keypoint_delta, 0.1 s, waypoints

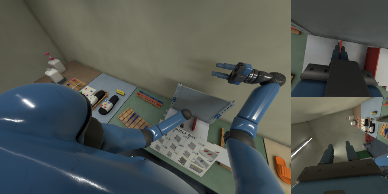R 375 314 431, -90 5 44, 2 100 -7, 40. L 326 774 416, 25 85 46, 88 0 -47, 7. Base. Camera 926, 0 79 62, 100 0 0

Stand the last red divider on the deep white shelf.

R499500500 L500513500495500503507500497 B500500500
